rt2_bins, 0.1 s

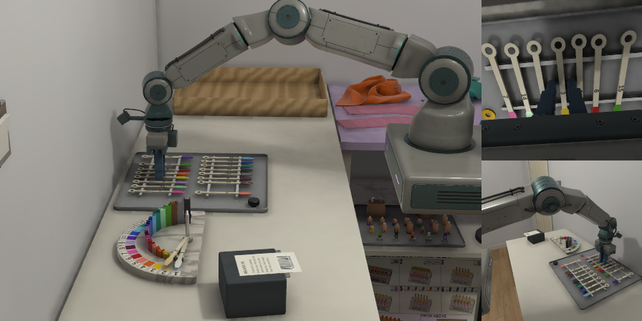R 732 -42 25, 0 0 -100, 2 -100 0, 16. Base. Camera 434 1792 806, 5 -93 -37, -100 -5 0

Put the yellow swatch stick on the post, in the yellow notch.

0 128 128 127 128 128 128 255 128 128 128
